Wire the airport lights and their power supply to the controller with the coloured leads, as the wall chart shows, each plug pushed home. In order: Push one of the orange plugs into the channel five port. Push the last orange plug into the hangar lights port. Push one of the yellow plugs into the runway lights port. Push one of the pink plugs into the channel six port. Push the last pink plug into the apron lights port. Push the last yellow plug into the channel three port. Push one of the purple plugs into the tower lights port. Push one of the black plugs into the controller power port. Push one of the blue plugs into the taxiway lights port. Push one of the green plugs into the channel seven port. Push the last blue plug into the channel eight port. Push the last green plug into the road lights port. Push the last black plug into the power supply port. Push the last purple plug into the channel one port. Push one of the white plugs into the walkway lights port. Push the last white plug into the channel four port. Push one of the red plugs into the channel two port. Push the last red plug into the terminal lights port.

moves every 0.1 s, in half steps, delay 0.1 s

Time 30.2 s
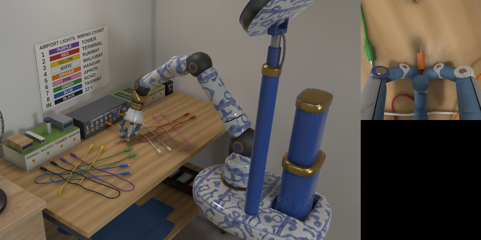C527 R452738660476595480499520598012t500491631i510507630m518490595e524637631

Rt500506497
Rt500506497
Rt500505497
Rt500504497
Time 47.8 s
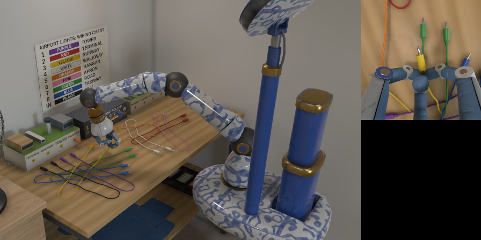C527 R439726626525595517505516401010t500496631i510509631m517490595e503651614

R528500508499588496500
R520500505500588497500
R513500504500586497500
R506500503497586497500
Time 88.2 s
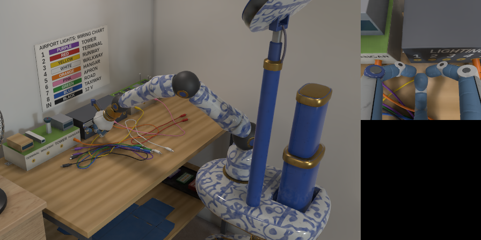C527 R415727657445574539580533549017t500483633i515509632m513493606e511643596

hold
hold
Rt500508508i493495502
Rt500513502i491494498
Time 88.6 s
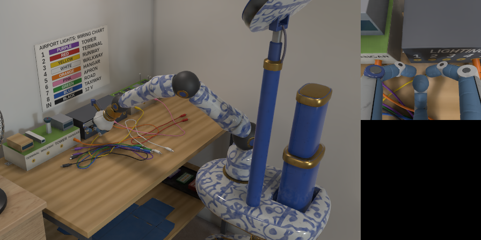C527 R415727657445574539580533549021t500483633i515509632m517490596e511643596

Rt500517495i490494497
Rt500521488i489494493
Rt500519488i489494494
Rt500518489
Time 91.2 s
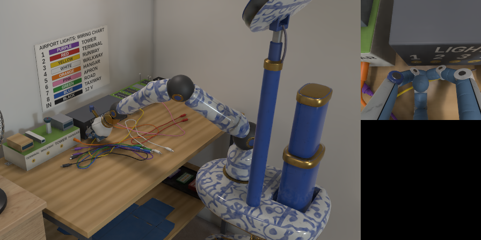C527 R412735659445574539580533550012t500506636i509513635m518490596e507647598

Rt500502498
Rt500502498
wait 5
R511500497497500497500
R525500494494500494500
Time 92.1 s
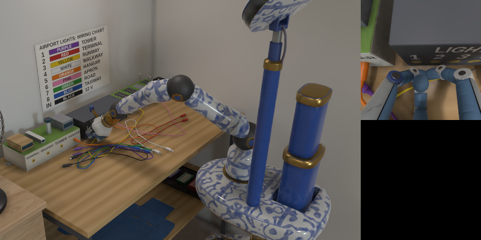C527 R412735659445574539580533549011t500505637i509512635m518490596e507647598

R541500492491498492500
R548500491491498489500
R555500492490500487500i498494498
R556498494490500485500
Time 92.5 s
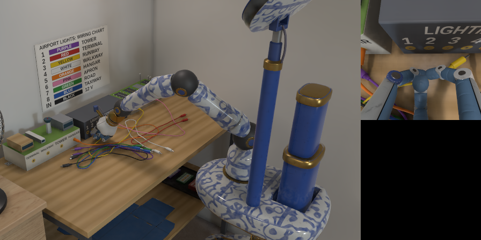C527 R420735657449579535582531549011t500504637i509512635m518490596e511642600

R557494496490500485500
R548488496491500486500
R530476498493500490500
R510466501
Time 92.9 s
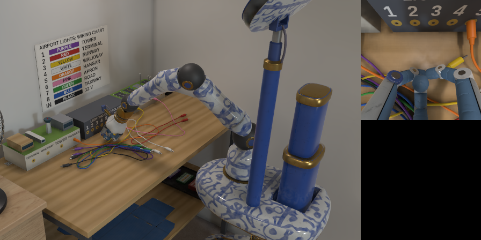C527 R431734656457585529584526547010t500504637i509511635m518490596e516637601

R500466503
R499472501
R499484501
hold
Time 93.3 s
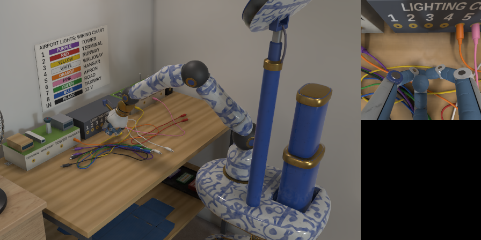C527 R433728656459587528585525546010t500504637i509511635m518490596e519634601

hold
hold
R510478493499482499500t500495497i495494498m490506523
R521460487499462496500t500484496i500497498m478513533
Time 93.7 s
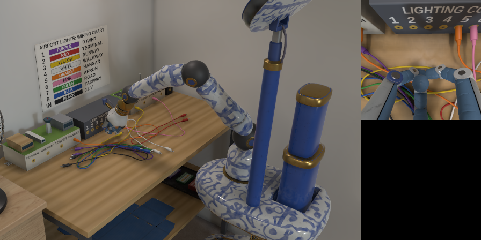C527 R433727656459587528585525547010t500504637i509511635m517490596e519634601

R528458488494442489500t500478499i505500498m474516530
R527474490494426480500t500485498i507501498m477513519
R521484495494414475500t500492497i506500499m482510510
R520492494497410472500t500498497
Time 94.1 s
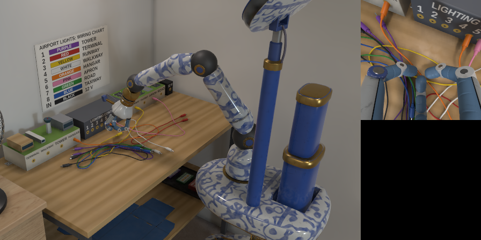C527 R438720653460592507559519579012t500484635i513510633m493504629e527628611

R517496494502410469500
R515498496507408470500
R514498497510408476500
R510500498511408480500
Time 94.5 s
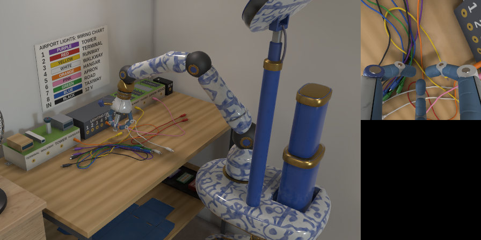C527 R442720651482598491502509600019t500482632i515508632m485508632e523632620

R507500498510406487500
R503500503507406493500
R500500503504406499500
R497500503501406501500
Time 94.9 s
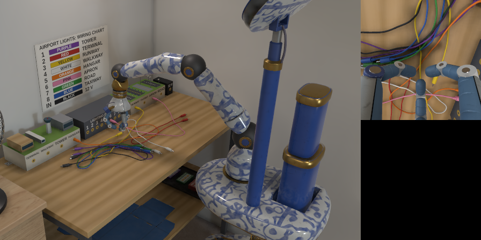C527 R444720652497600491440505580019t500482632i515508632m485508632e518637624

R499500501500406500500
R497500503501406501500
R496500501501406501500
R497500500500406500500
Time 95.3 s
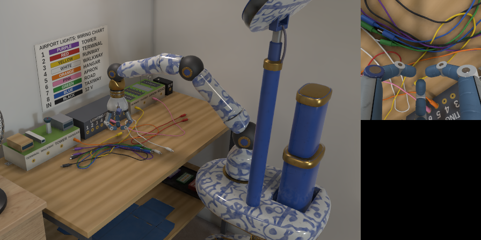C527 R443720652502600492403504524019t500482632i515508632m485508632e517639628

R496502501499406499500
R494504503496406496500
R490506504496406490500
R487506507497408489500
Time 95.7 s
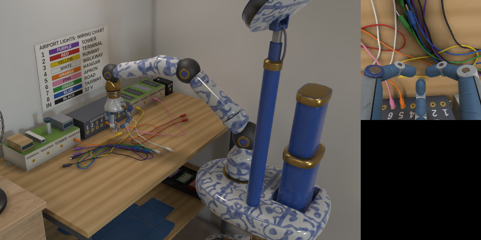C527 R442720653509599494410506457019t500482632i515508632m485508632e514643632

R486508506500408486500
R487510507503408483500
R485512507505408483500
R485514510507412484500
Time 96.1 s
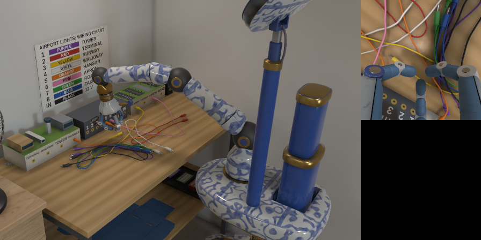C527 R440722654522598505457514411019t500482632i515508632m485508632e506653633

R480518512507420490500
R476524516506430494500
R473528519506444497500
R472528517503458500500
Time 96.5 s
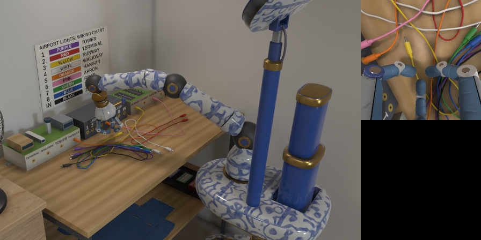C527 R436726658522595521511519402019t500482632i515508632m485508632e502659630

R482516510501476501500
R493506504
hold
hold
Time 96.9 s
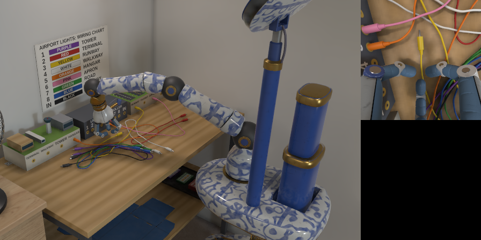C527 R432729660518595525526520405019t500482632i515508632m485508632e500662630

Rm508496501
Rm509495499
Rm513493489
Rm513493489
Rm512493488
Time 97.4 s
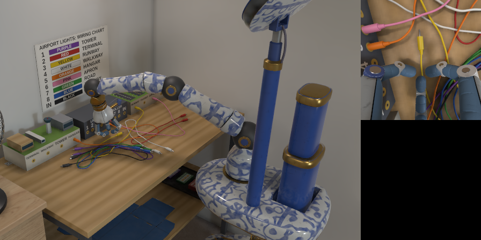C527 R432729660518595525525520405013t500482632i515508632m493504631e500661630

Rm510494487
Rm509494487
Rm509495486
Rm507496486
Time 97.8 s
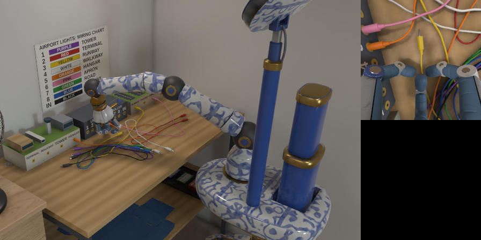C527 R432729660518595525525520405012t500482632i515508632m506496614e500661630

Rm507496487
Rm506496489
Rm505497492
R501500501500498500500m502499497
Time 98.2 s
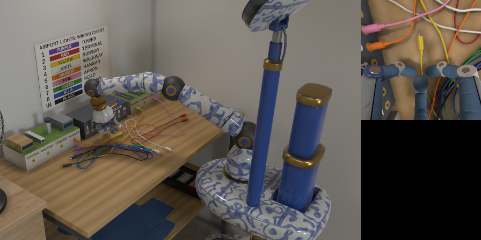C527 R432729660518595525525520405019t500482632i515508632m515491600e500661630

R506506508500492500500m502499498
R513510515500486500500m501500499
R520514520500480500500
R522516521500478500500
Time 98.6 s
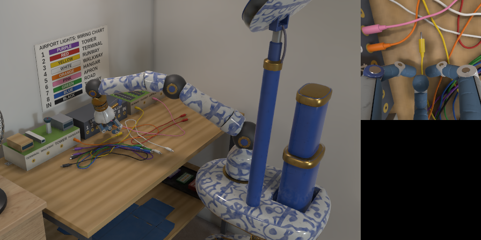C527 R433730661517595526530520407021t500482632i515508632m518490596e502659631

R517520520500480500500
R512520514500484500500
R509520508
R504516504
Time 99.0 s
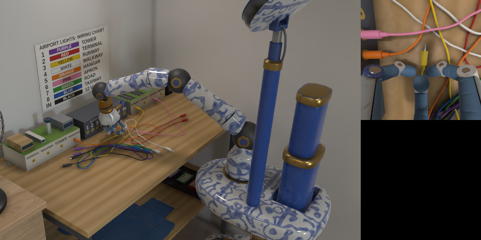C527 R437734665514595528543520412021t500482632i515508632m518490595e506654633

R501510501
R500504500
hold
hold
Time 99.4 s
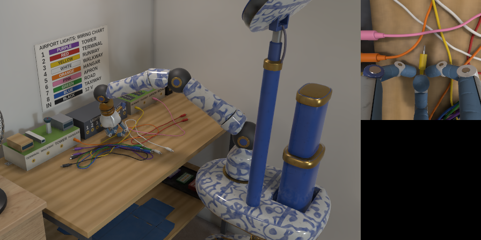C527 R437737666513595528544520412021t500482632i515508632m518490595e506654634

hold
hold
R500500500
R500502500
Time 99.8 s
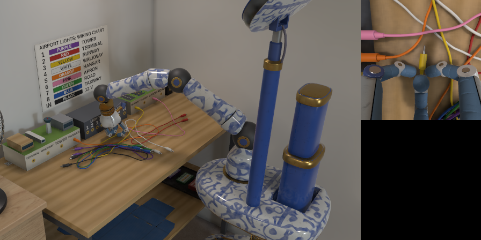C527 R437737666513595528544520412021t500482632i515508632m518490595e506654634

R500504500
R500504500
R500504500
R500504500
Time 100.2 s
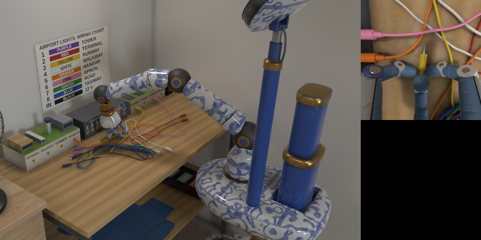C527 R437737666513595528544520412021t500482632i515508632m518490595e506655634

hold
R500500500
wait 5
R500498500
hold
hold
hold
R499498499500498500500
hold
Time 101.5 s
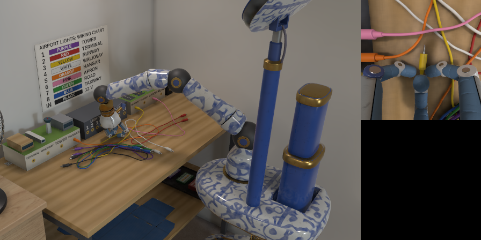C527 R437738666513595528544520412021t500482632i515508632m518490595e506655634

R499500499501500501500
hold
hold
hold
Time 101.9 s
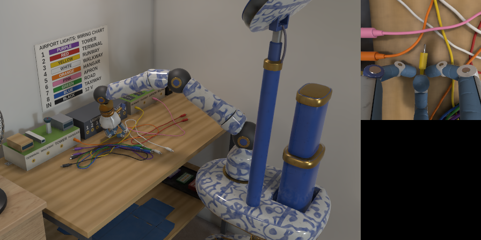C527 R437738666513595529544521413021t500482632i515508632m518490595e506655634

Rt500502503i498499501
Rt500502502i497498498
Rt500505499i496498498
R500500500t500506497i496498497
Rt500506498
Rt500506497i497498499
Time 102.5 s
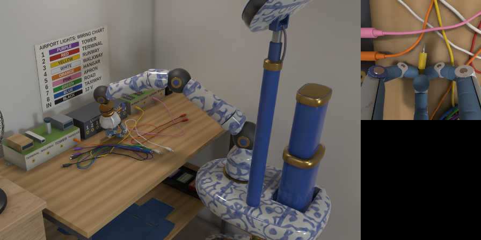C527 R437738666512595529544521413014t500488632i511506630m518490595e506655634

Rt500506497
Rt500506497
Rt500506497
Rt500506497
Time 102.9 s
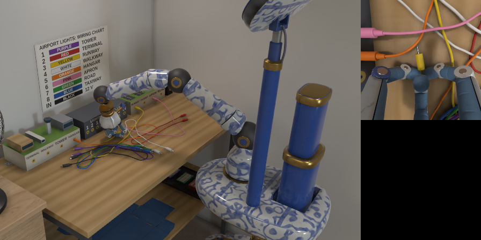C527 R437738666512595529544521413011t500493631i510507631m518490595e506655634

hold
Rt500506497
hold
R501496499
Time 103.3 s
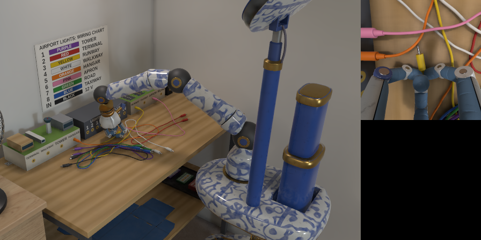C527 R437738666512595529544521413010t500495631i510508631m518490595e506655634

R511482497500510500500
R524464493499522499500
R538456492499542499500
R545460494497560497500
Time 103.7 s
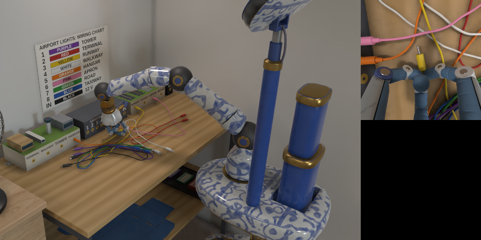C527 R440733664515595527535520408010t500495631i511509631m518490595e507652633

R548472496496574496500
R547480498494580494500
R542488502494584494500
R535492504494586494500
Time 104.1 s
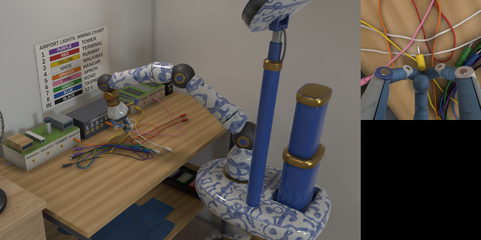C527 R450727663528595513484518403010t500495631i511509631m518490595e509650634

R528496505496586496500
R520496505497584497500
R516498507497584497500
R510500504497586497500
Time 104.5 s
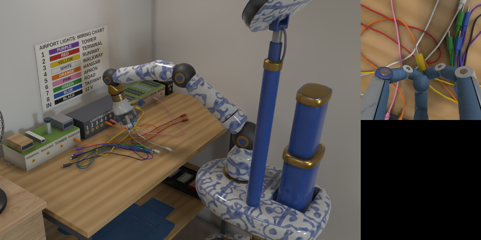C527 R455726663530595492431516429010t500496631i511509631m518490595e510651638

R509500503499586499500
R507500498499584499500
R506498497497584500500
R503498494497584500500
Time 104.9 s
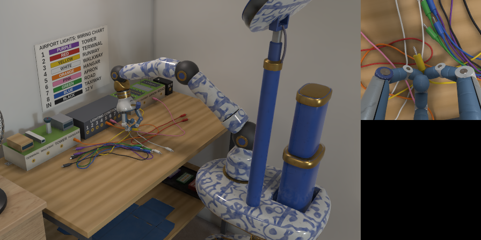C527 R457727663521595475403516482010t500496631i511508632m518490595e513649642

R501498490497584500500
R500500489496584499500
R500500486496584499500
R498498484497584500500
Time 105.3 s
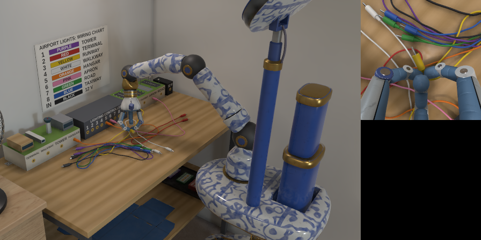C527 R456727661502594466410517541010t500496631i512508632m518490595e519643641

R497498483497584500500
R495498482497584500500
R493500482499584501500
R493498482499584501500
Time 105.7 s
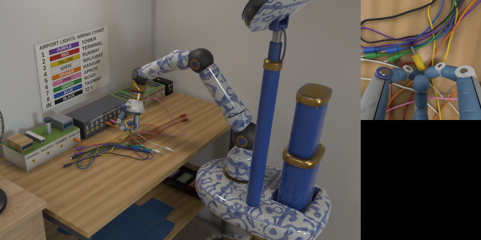C527 R455727657482593469450518584010t500496631i512508632m518490595e526634636

R491498483497584503500
R490498485497584503500
R487500487499584501500
R481500490500584503500
